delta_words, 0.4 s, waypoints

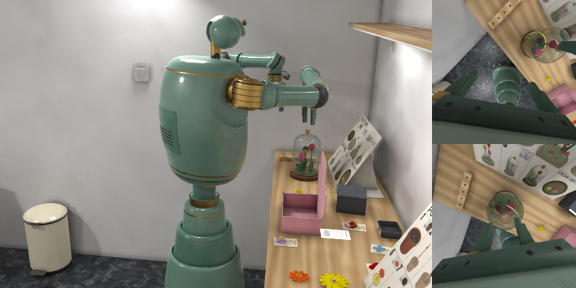R 427 495 1950, 5 100 3, 50 0 -87, 44. L 275 445 2033, 0 100 0, 47 0 -88, 110. Base. Camera 765, 0 30 95, 100 0 0

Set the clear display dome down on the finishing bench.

R left 1 down 45 near 2 tipaway 0 L right 0 B500500500
